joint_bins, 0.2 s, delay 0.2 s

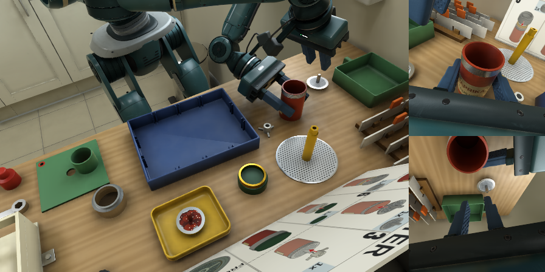R joints 94 -2 -97 51 -66 68 -42, 561 113 116, 1 42 -91, -100 0 -1, 26. L joints 100 -1 -141 99 -155 83 142, 565 51 38, 94 14 -30, 14 -99 -1, 50. Torso joints 381. Camera 833 -381 496, -55 37 -75, 64 76 -10

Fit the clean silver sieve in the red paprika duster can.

119 125 122 132 121 110 142 60 128 128 128 128 128 128 128 88 128
